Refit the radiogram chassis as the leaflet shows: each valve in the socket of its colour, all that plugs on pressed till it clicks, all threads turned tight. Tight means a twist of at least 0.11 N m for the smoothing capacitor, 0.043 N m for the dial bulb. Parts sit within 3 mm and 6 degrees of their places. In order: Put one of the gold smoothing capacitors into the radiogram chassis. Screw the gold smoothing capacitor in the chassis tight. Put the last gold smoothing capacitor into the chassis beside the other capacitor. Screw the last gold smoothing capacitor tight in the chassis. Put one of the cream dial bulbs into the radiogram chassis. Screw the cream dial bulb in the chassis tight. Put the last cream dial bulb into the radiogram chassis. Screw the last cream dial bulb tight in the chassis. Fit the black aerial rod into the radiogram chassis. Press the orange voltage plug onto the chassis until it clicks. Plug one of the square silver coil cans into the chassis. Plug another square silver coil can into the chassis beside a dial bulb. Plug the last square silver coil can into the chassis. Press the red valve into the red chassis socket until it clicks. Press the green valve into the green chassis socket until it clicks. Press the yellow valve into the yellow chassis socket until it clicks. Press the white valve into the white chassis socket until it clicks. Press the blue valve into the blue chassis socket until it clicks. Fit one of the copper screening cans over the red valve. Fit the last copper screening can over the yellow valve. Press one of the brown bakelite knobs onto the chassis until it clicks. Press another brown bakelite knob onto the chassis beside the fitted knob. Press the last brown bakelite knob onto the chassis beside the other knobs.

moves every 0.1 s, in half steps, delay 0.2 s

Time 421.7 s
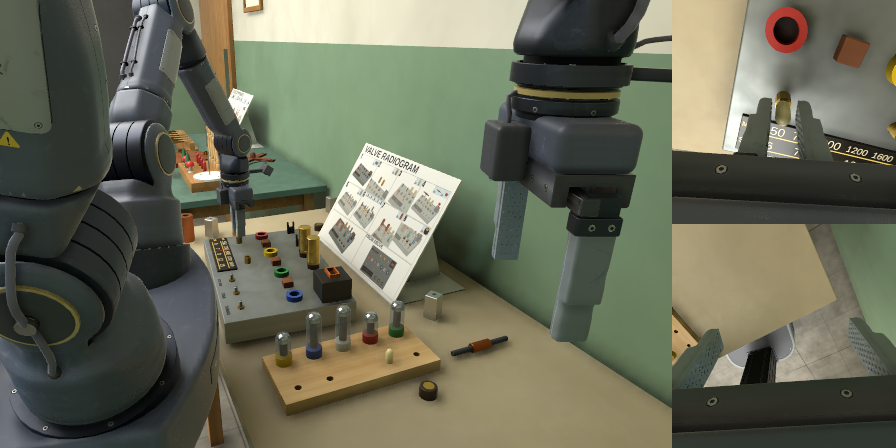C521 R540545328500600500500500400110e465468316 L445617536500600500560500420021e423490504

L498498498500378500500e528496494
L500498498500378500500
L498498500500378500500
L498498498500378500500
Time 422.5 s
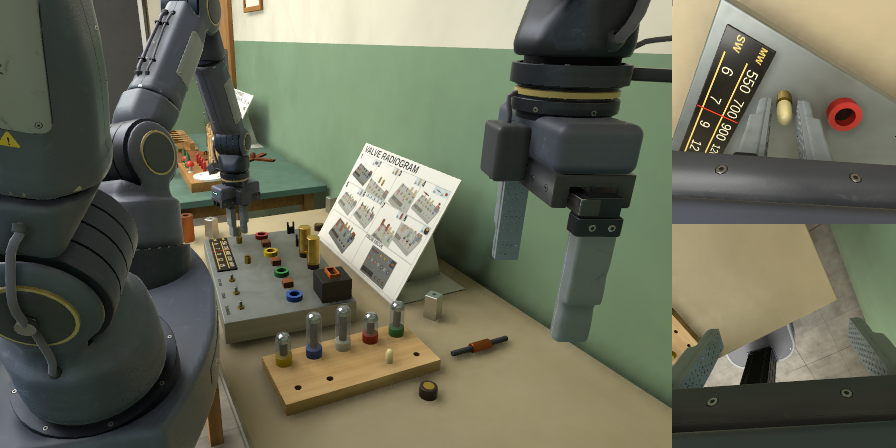C521 R540545328500600500500500400110e465468316 L445617536500600500565500576021e437488501

L500498498500380500500
L498500498500378502500
L498498500500376502500
L498498498500378500500
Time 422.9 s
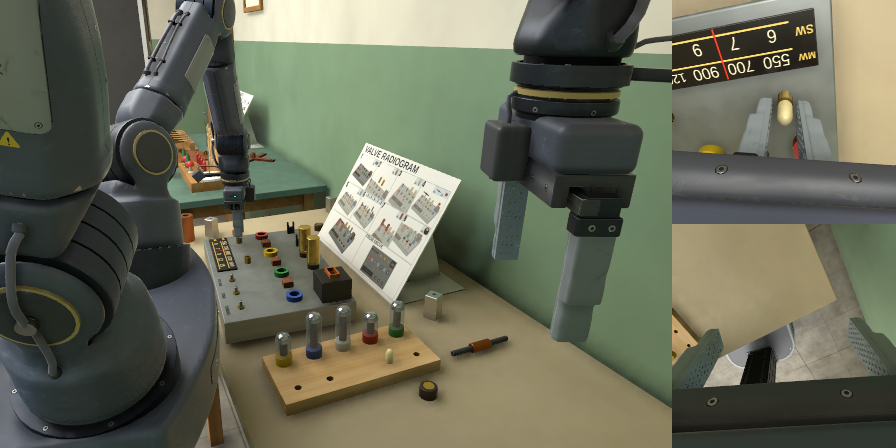C521 R540545328500600500500500400110e465468315 L445617536500600499482501598021e444489499

L498498498502376500500e536508488
L498500498500386500487
L498500500500430500500
L498498500500472500500
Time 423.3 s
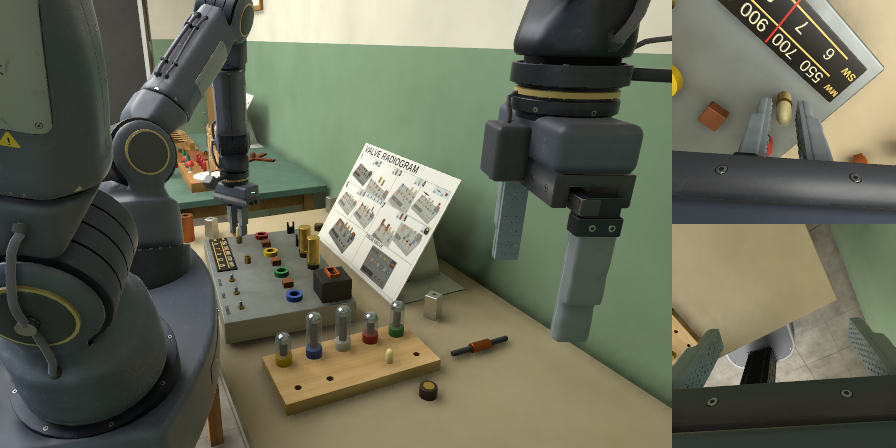C521 R540545328500600500500500400110e465468315 L445617536500600500411500546021e453490497

hold
L500498498500508500500
L500498498500548500500
L500500498500592500500
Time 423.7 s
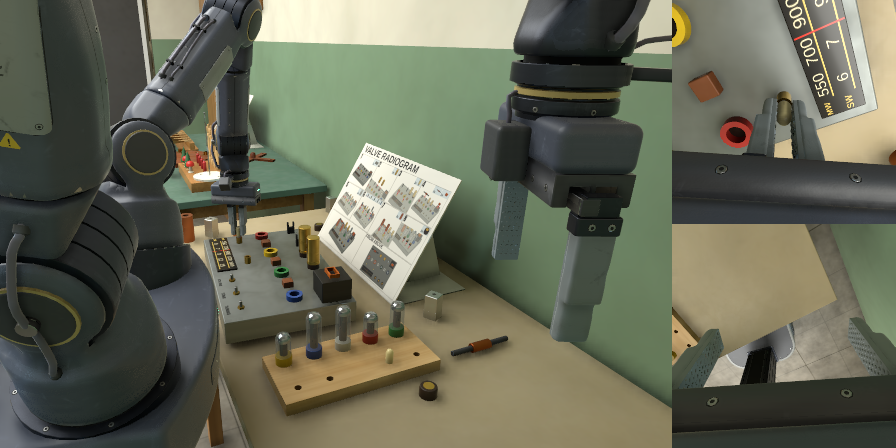C521 R540545328500600500500500400110e465468315 L445617536500600499401500516012e456492496

L498500498500614500500
L498500498500616498500
L500500498500618498500
L500498498500618500500
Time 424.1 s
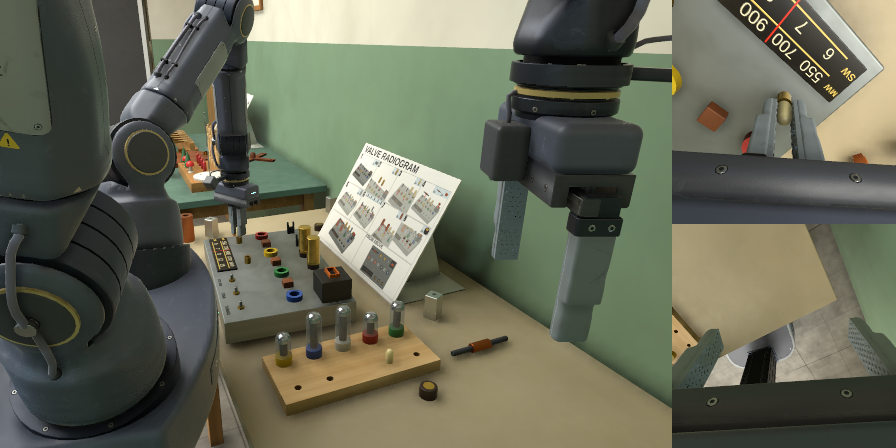C521 R540545328500600500500500400110e465468315 L445617536499600500417500556012e451490497

L500498498500620500500e458494510
L500498498498616498500
L500498498498618498500
L500498498500616500500
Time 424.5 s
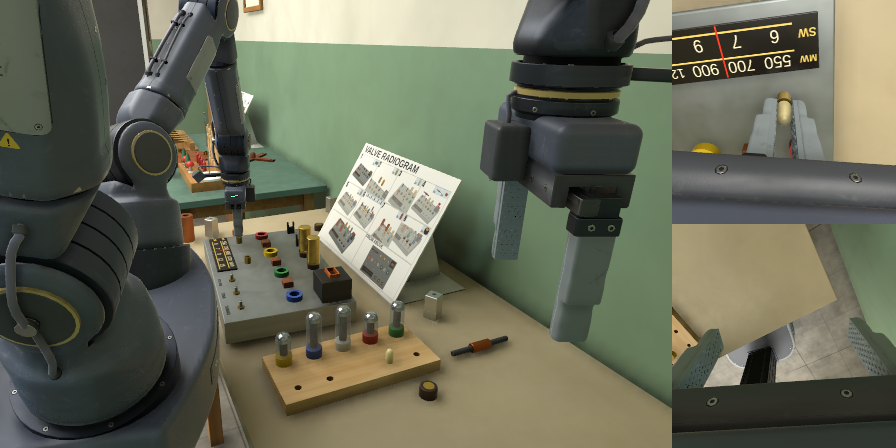C521 R540545328500600500500500400110e465468316 L445617536499600500499500600012e443489499

L500498498500618500500
L500498498498618498500
L500498498498618498500
L500498498500618498500
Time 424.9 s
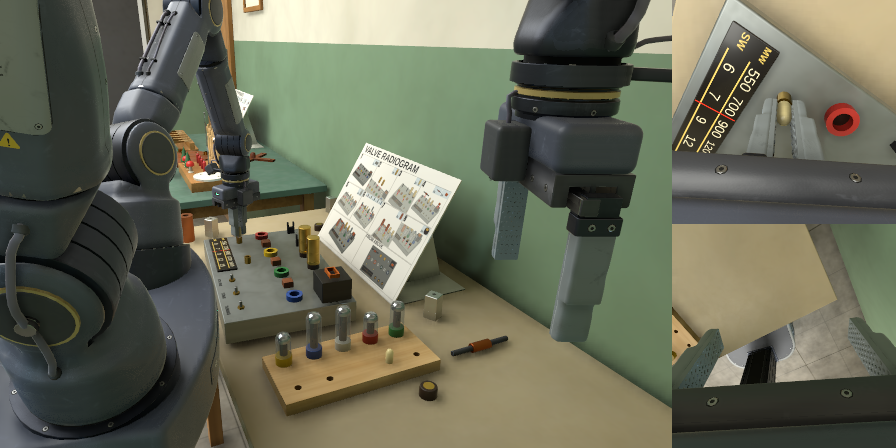C521 R540545328500600500500500400110e465468316 L445617536499600500575501566012e436488501

L500498498500618500500
L500498498500616500500e462506508
L500498498498616500500
L498498498498616498500
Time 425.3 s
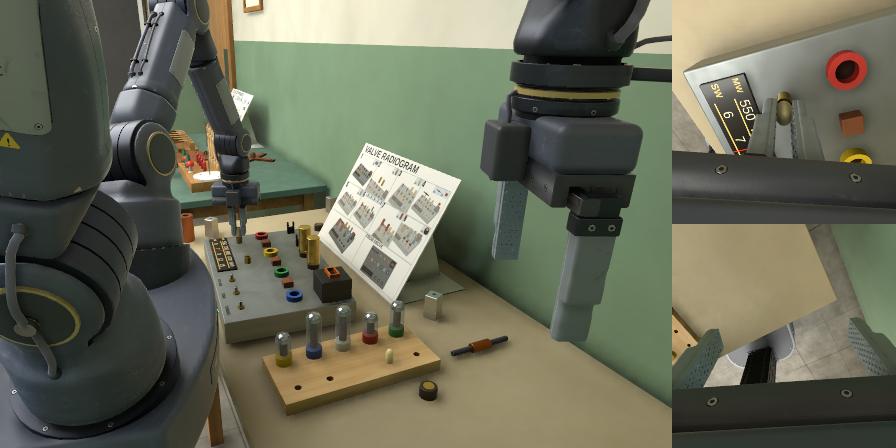C521 R540545328500600500500500400110e465468316 L445617536500600500599500487012e430489503

L498498498500616498500
L498498498500618500500
L500498498500616500500
L500498498500614500500
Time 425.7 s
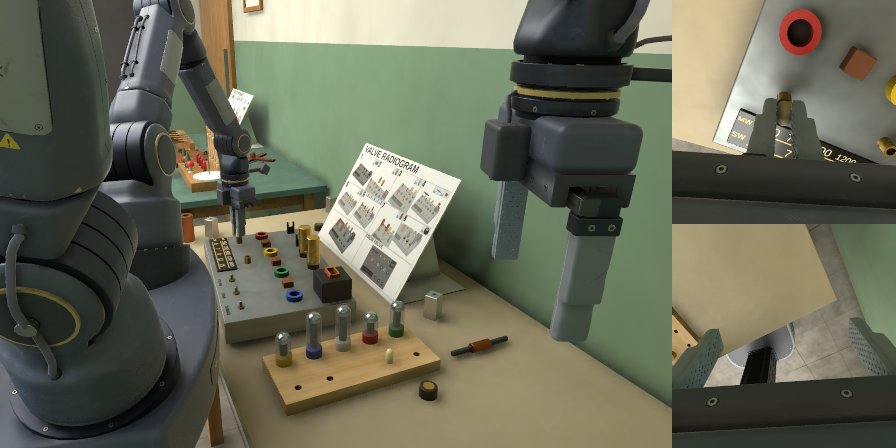C521 R540545329500600500500500400110e465468315 L445617536500600500564500423012e422490504

L498498498500616500500
L498498498500618500500
L498498498500616500500
L498498498500618500500e464516508
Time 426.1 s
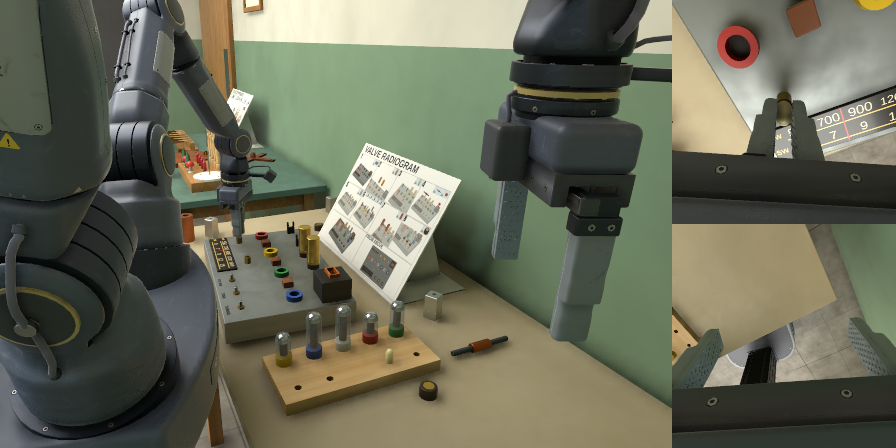C521 R540545328500600500500500400110e465468316 L445617536500600500474500404012e416492505

L498498498500616500500
L498498498500616500500
L500498498500618500500
L500498498500608500500
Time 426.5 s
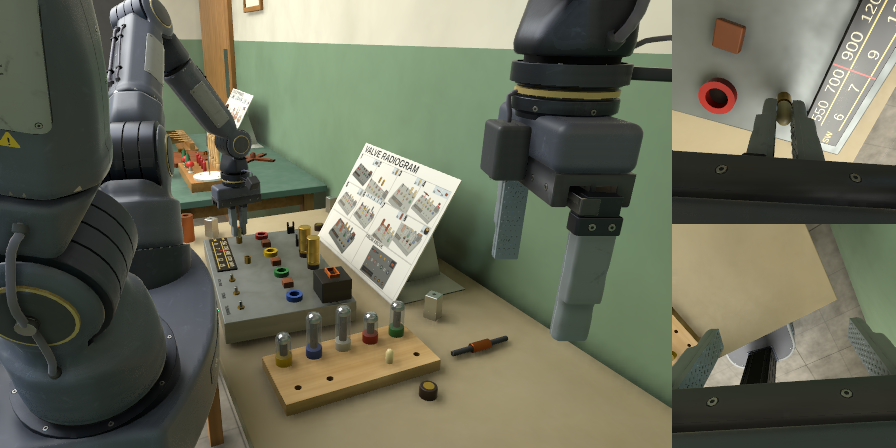C521 R540545329500600500500500400110e465468316 L445617536500600500411500455012e409495507

L500498498500572498500
hold
L500498498500504500500
hold
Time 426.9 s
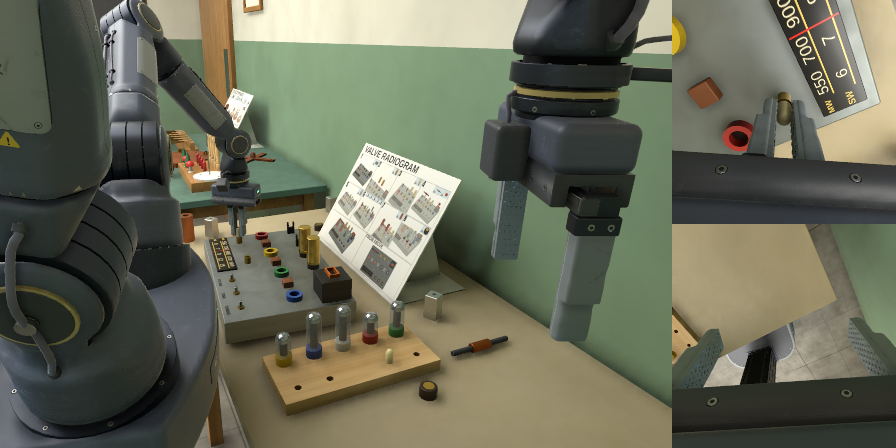C521 R540545329500600500500500400110e465468316 L445617536500600500403500526012e404497507

hold
L500498498500500500510
L500498498500500500509
hold
hold
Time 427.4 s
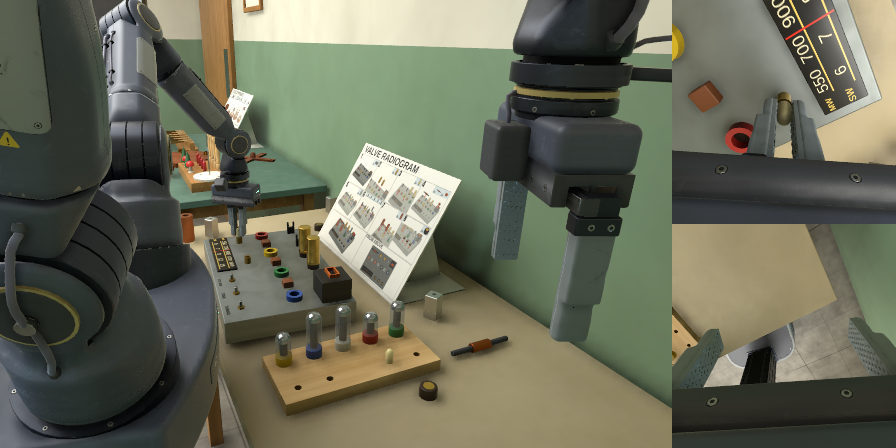C521 R540545329500600500500500400110e465468316 L445617536500600500404500528012e404498508

L498498498500498500500
L496498498500484500500
L496498498500464500500
L498500498500430500500
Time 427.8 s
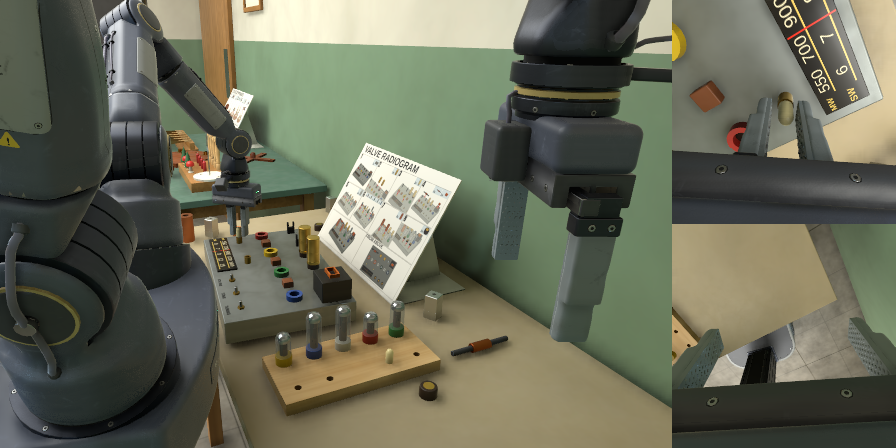C521 R540545328500600500500500400110e465468316 L445617536500600500404500528021e404498508

L500498500500398500500e520490496
L500498500502382500500
L498498500502376500500
L498498498500378500500
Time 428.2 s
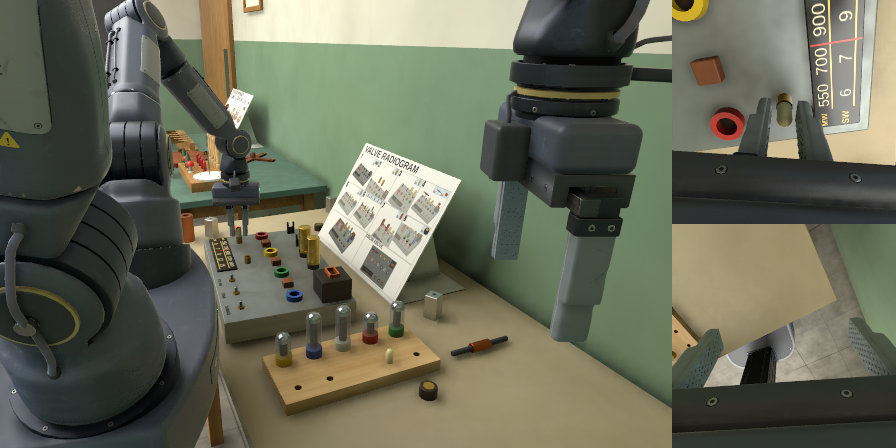C521 R540545328500600500500500400110e465468316 L445617536500600499402500481021e408496507

L498498500500376500500
L498498498500378500500
L498498498500378500500
L498498498500378500500e528492496
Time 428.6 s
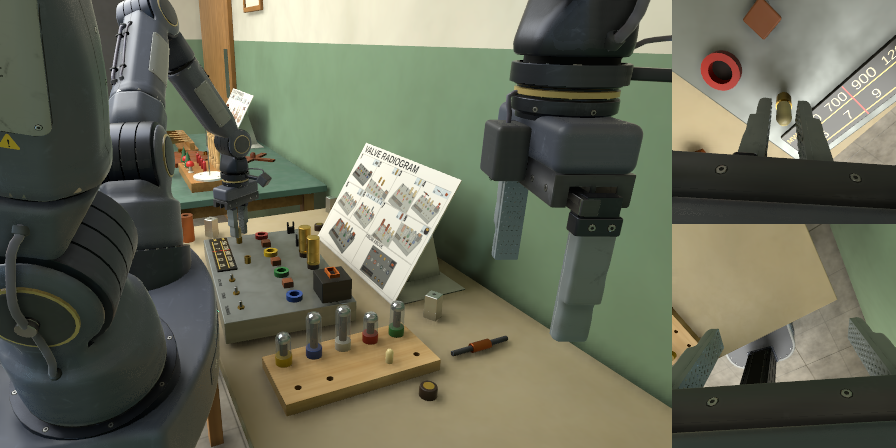C521 R540545328500600500500500400110e465468316 L445617536500600500455500411021e414493506

L500498500500378500500
L498498498500376500500
L498498498500378500500
L498498498500376500500
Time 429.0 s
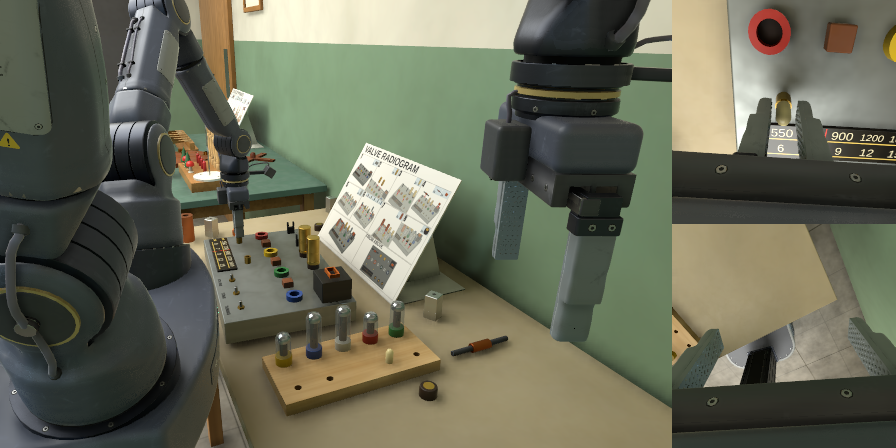C521 R540545328500600500500500400110e465468316 L445617536500600500541500409021e421491505

L498498498500378500500
L498498498500378500500
L500498498500378500500e530498494
L500500498500378500500
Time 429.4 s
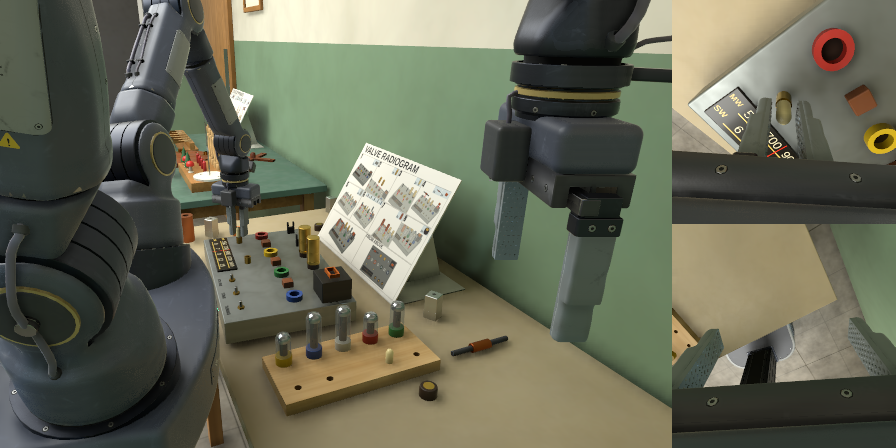C521 R540545328500600500500500400110e465468316 L445617536500600500597500474021e428489503

L498500500500376500500
L498498498500376500500
L498498498500378500500
L498498498500378500500
